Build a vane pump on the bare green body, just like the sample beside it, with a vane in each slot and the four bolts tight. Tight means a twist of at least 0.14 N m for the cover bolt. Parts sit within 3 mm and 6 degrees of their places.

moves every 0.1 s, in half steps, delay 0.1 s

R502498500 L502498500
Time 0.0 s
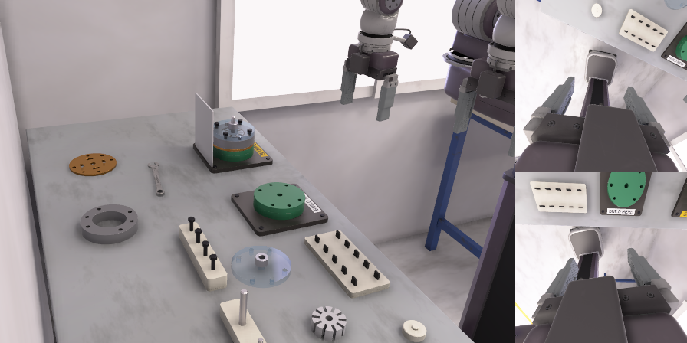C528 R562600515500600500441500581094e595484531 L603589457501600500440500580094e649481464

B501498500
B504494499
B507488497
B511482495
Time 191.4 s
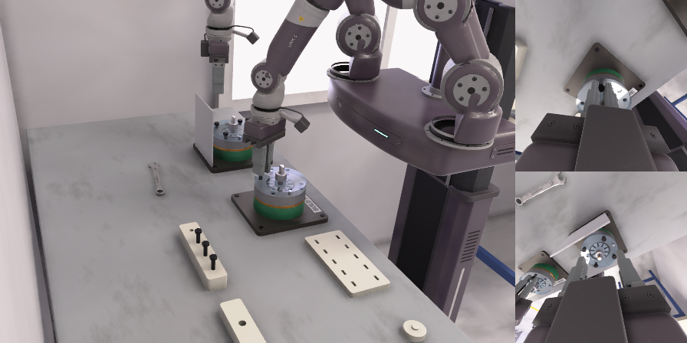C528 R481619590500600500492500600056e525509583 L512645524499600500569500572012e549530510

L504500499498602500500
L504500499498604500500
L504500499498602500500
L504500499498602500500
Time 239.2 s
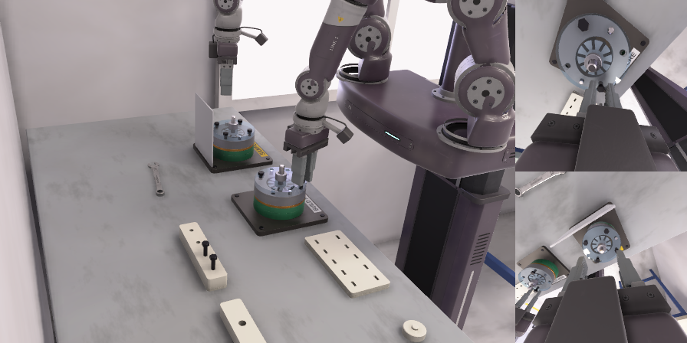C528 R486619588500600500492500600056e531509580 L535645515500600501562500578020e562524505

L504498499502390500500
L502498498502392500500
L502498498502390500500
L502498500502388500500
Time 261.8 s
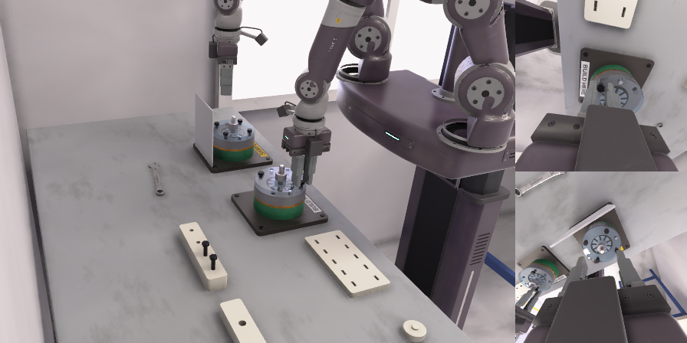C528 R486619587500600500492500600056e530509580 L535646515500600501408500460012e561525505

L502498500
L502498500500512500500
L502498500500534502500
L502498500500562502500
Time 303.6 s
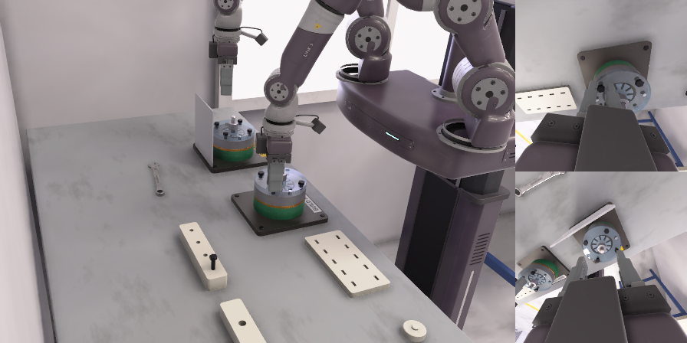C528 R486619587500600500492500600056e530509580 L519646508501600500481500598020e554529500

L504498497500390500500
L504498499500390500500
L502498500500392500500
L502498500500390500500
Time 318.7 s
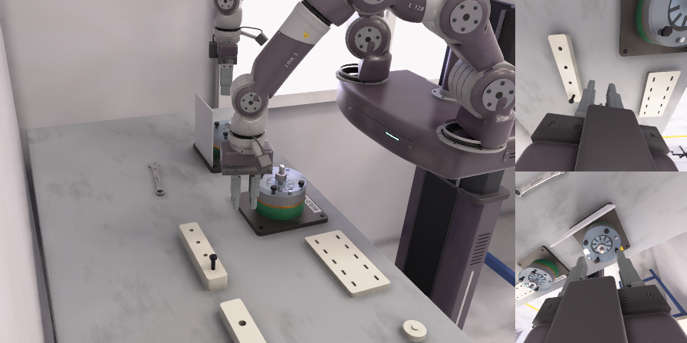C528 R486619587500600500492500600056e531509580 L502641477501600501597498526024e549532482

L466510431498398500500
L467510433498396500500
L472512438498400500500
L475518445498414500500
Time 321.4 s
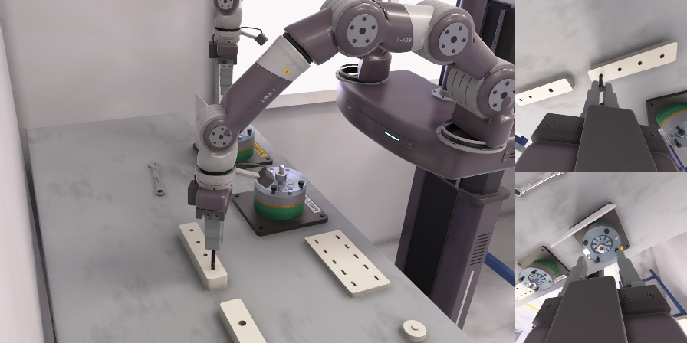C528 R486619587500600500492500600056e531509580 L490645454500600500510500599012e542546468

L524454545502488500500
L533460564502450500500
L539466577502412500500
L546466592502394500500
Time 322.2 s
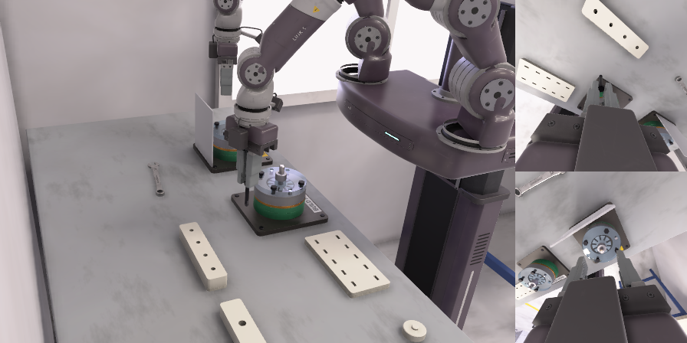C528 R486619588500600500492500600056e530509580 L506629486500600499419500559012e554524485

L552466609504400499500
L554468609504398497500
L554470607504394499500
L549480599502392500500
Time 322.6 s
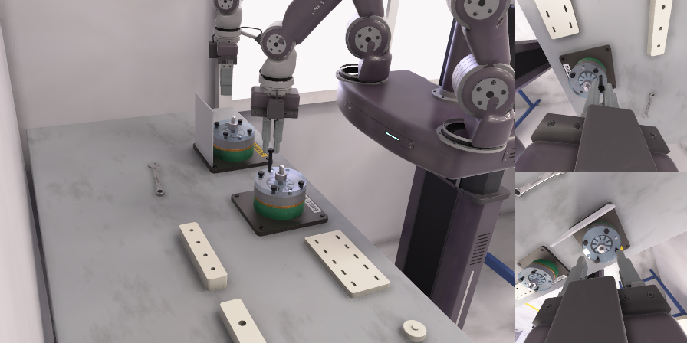C528 R486619588500600500492500600056e530509580 L518621512500600499403500477012e566515500

L545496588504396499500
L539524577504426499500
L533548564502460500500
L520554537502482500500
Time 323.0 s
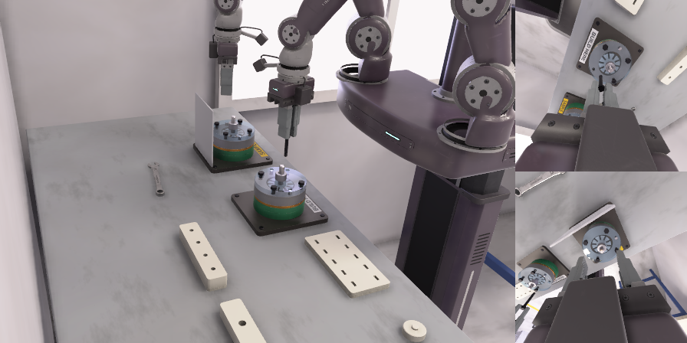C528 R486619587500600500492500600056e530509580 L526624527501600500428500431012e569515506

L508546513
L502528502
hold
hold
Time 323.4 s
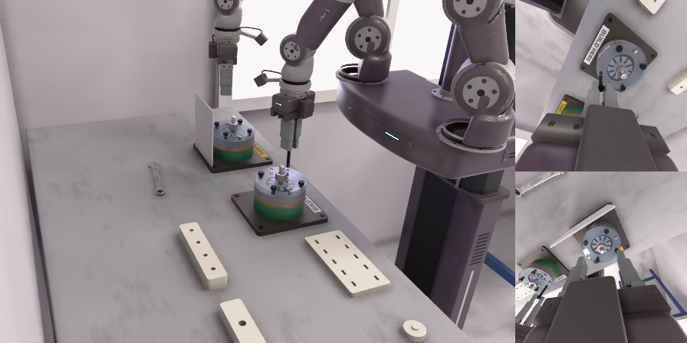C528 R486619587500600500492500600056e530509580 L527632531501600501431501428012e566520510

L504498499
hold
L502502502
L502508502
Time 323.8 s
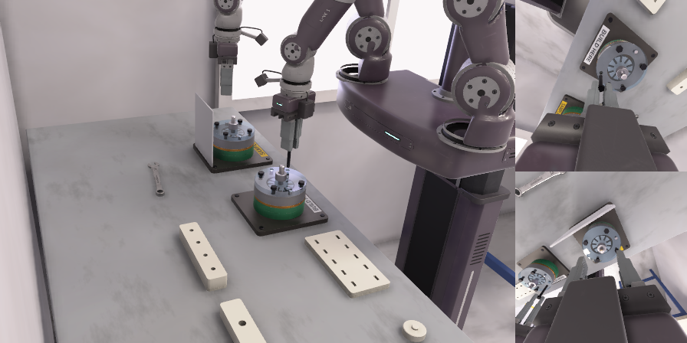C528 R486619588500600500492500600056e530509580 L527632531501600501431501428012e565520511

L504510499
L504510499
L504510499
L502510500
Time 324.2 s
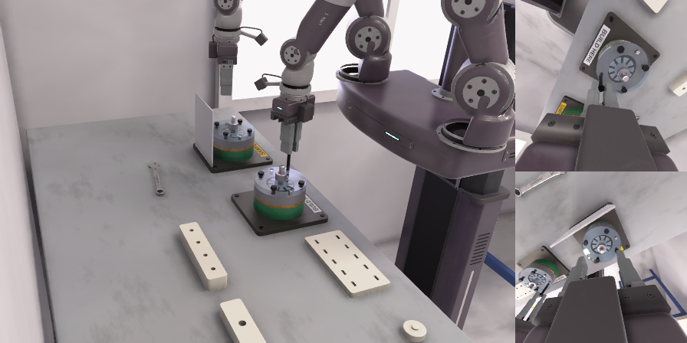C528 R486619587500600500492500600056e530509580 L528634531501600500431501428012e565521511

L502510500
L502510500
L504510499
L504510499
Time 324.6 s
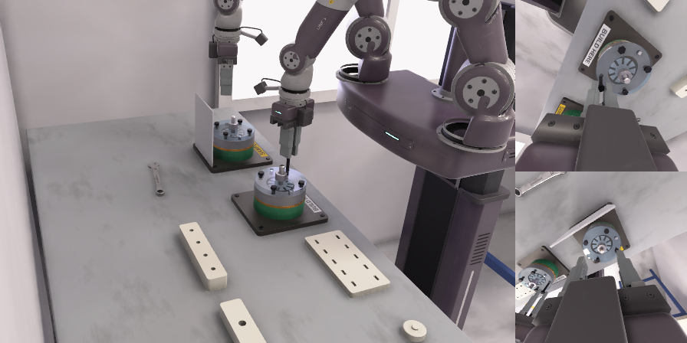C528 R486619587500600500492500600056e530509580 L527637531500600500431501428012e563523512

L504510499
L504510499
L504510499
L504510501
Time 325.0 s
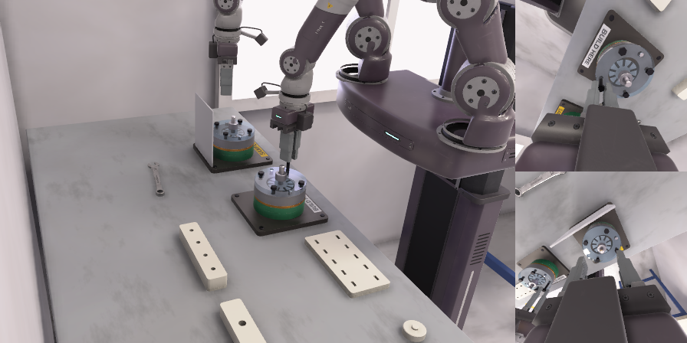C528 R486619587500600500492500600056e530509580 L527640531500600500431500428012e562524512

L504508501
L504508501
L504510501
L504510499
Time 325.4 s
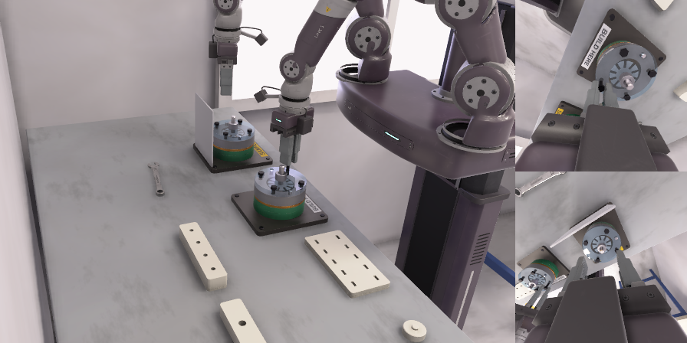C528 R486619587500600500492500600056e530509580 L528642531500600500431500428012e561526513

L504510499
L504510499
L504510501
L504510501
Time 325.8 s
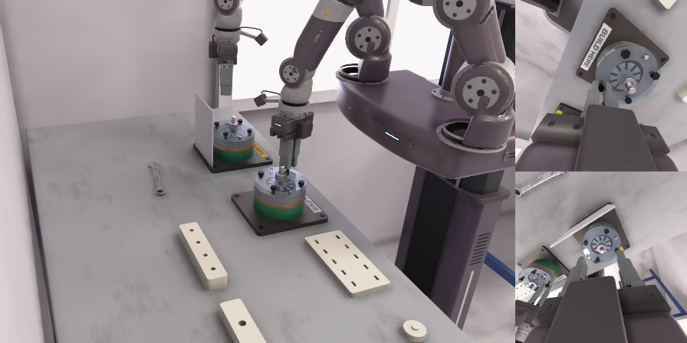C528 R486619587500600500492500600056e530509580 L528644531500600500431500428012e560528514

L504498499
hold
hold
hold
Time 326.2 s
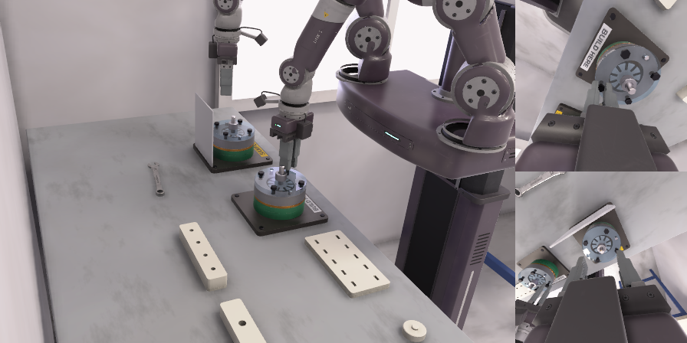C528 R486619588500600500492500600056e530509580 L528644531500600500431500428012e560528514

hold
hold
L504498501500522500500
L504498501500550500500
L504498501500576500500
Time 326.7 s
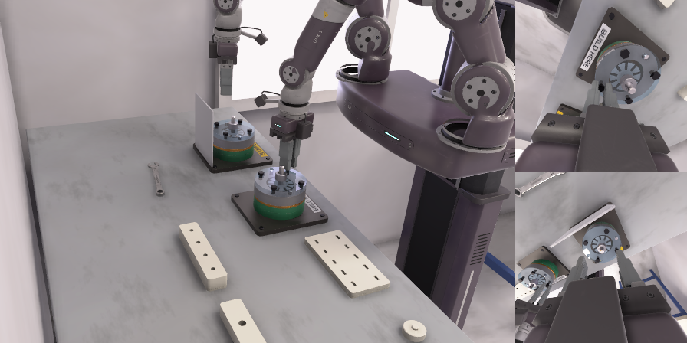C528 R486619587500600500492500600056e531509580 L528644531500600500427500432012e560528514

L504498501500594500500
L504498501500602500500
L504498501500606500500
L504498501500606500500
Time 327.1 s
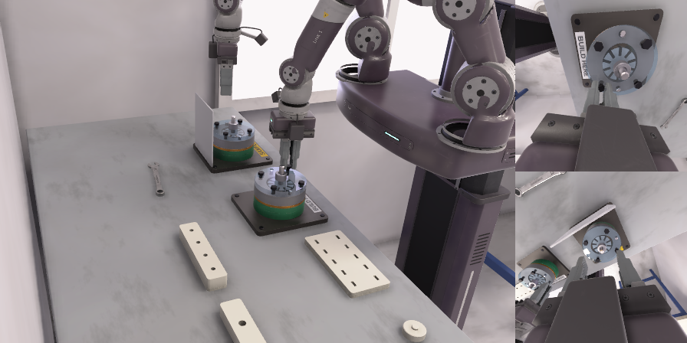C528 R486619587500600500492500600056e531509580 L528644531500600500400500491012e560528514

L504498501500606500500
L504498501500604500500
L504498501500608500500
L504498501500606500500
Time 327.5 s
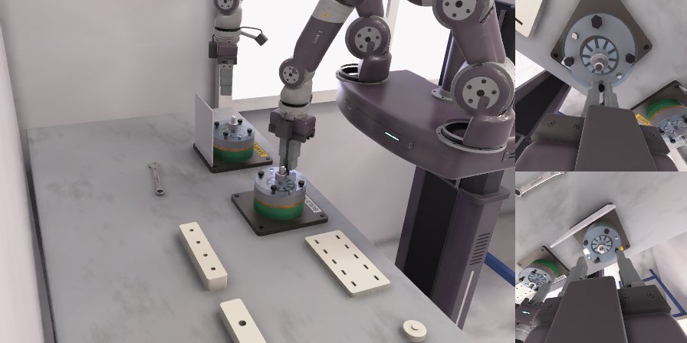C528 R486619587500600500492500600056e531509580 L528645531501600500423500564012e560528514

L502498502500606500500
L502498502500606502500
L502498502500604502500
L502498502500606500500
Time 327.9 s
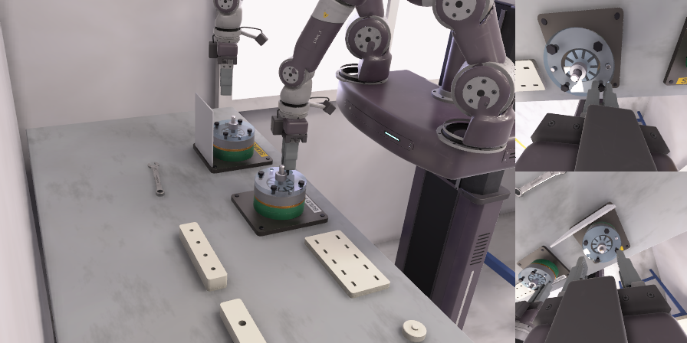C528 R486619587500600500492500600056e530509580 L528645531501600500492500600012e560528514

L502498502500608500500
L502498502500606502500
L502498502500606502500
L502498502500606500500
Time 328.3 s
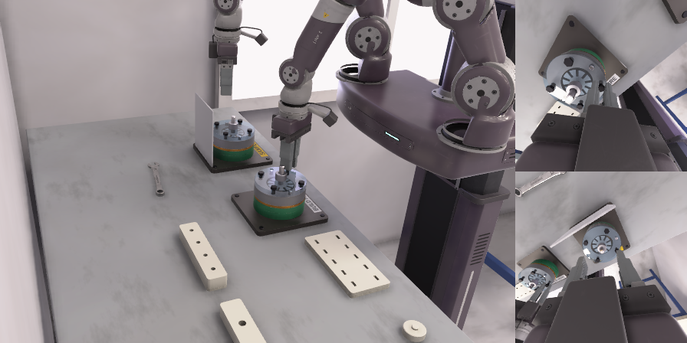C528 R486619587500600500492500600056e530509580 L528645531501600500565499576012e560528514

L502498502500604500500
L504498501500604502500
L504498501500606502500
L504498501500606500500
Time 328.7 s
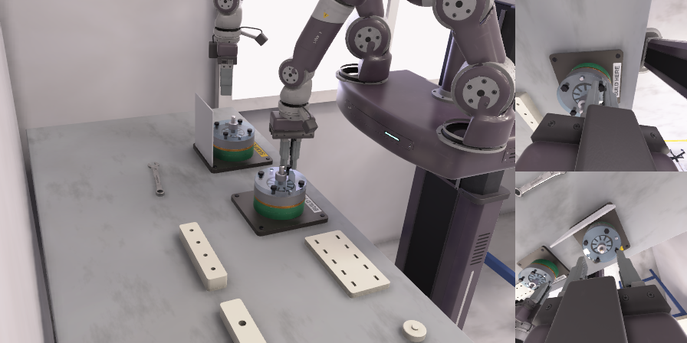C528 R486619587500600500492500600056e530509580 L528645531501600500600499508012e560528514

L504498501500606500500
L504498501500606502500
L504498501502606502500
L504498501500606500500
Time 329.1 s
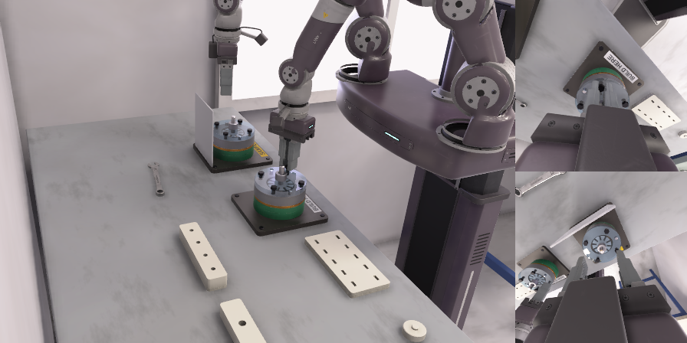C528 R486619587500600500492500600056e531509580 L528645531500600500569500428012e560528514

L504498501500604500500
L504498501502592500500
L504498501502580500500
L504498501500562500500
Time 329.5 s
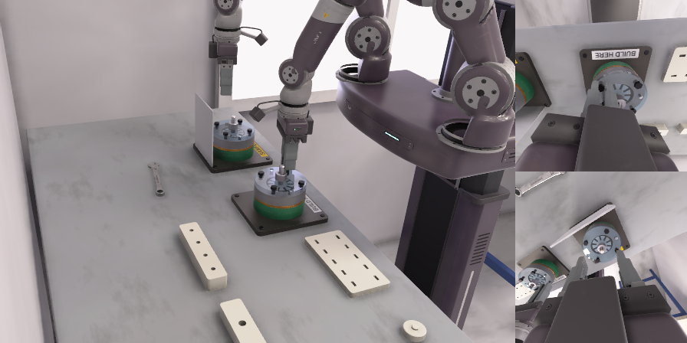C528 R486619587500600500492500600056e531509580 L528645531501600500511500401012e560528514

L504498501500544500510
L504498501502522500508
hold
L504498501500502500500
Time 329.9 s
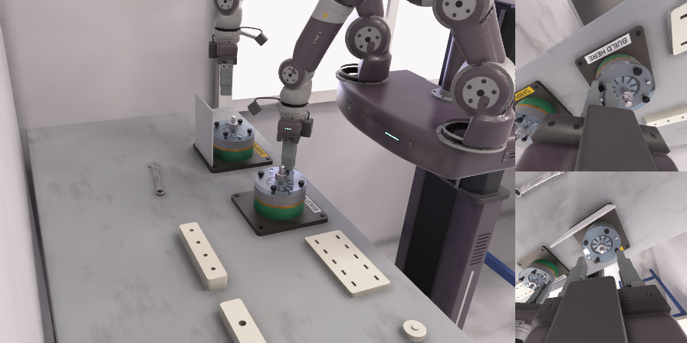C528 R486619587500600500492500600056e531509580 L528645531501600500477501403012e560528514

hold
hold
hold
hold
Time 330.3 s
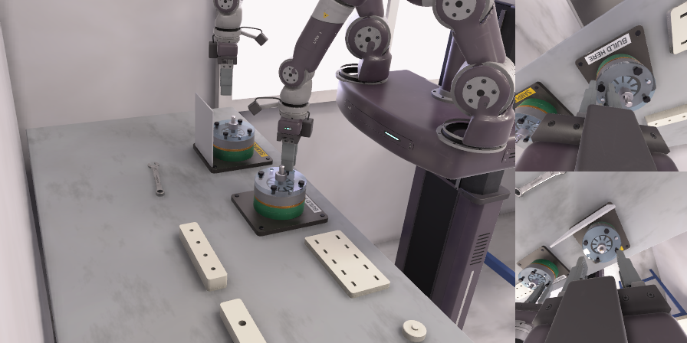C528 R486619588500600500492500600056e531509580 L528645531501600500476500403020e560528514

L502500498500496500500
L502500498500484500500
L504498497500468500500
L504498499500442500500
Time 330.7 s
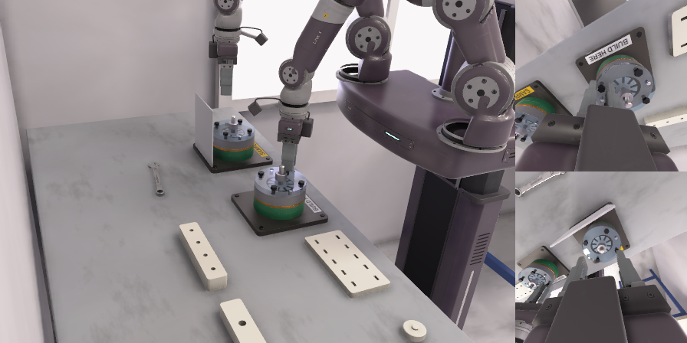C528 R486619587500600500492500600056e530509580 L528645531501600500482500402020e560528514

L504498499500418500500
L502498500500400500500
L502498500500392500500
L502500500500390500500
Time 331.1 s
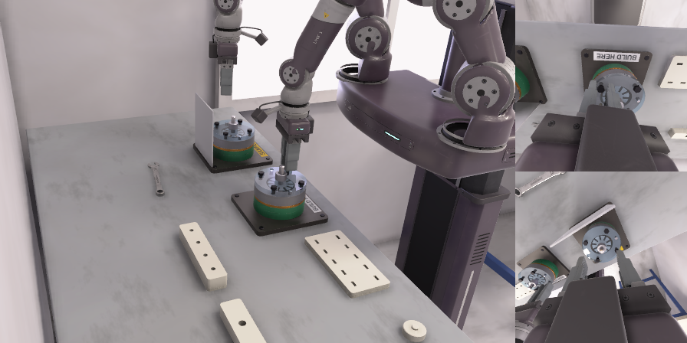C528 R486619588500600500492500600056e530509580 L528645531501600500537500407020e560528514

L504500497500390500500
L504498497500392500500
L502498500500392500500
L502498500500392500500
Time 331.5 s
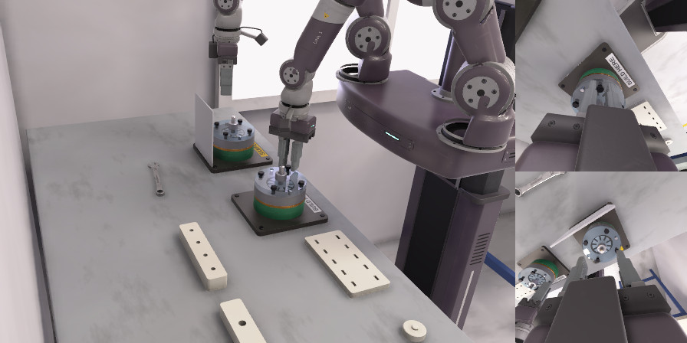C528 R486619587500600500492500600056e530509580 L528645531501600500594500465020e560528514

L502498500500390500500
L502498500500390500500
L504498499502390500500
L504498499502390500500
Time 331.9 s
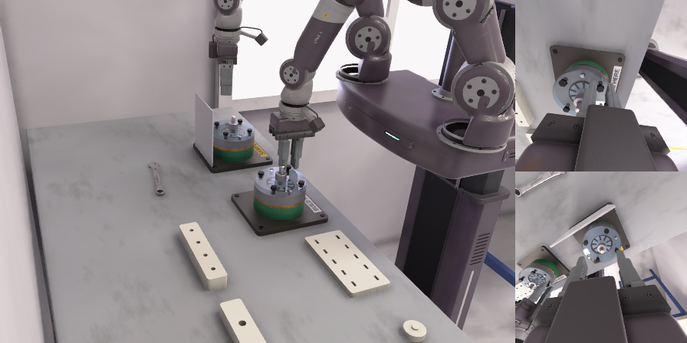C528 R486619587500600500492500600056e530509580 L528645531500600500590500544020e560528514

L502498500500390498500
L502500500500392498500
L502500500500390500500
L504498497500390500500
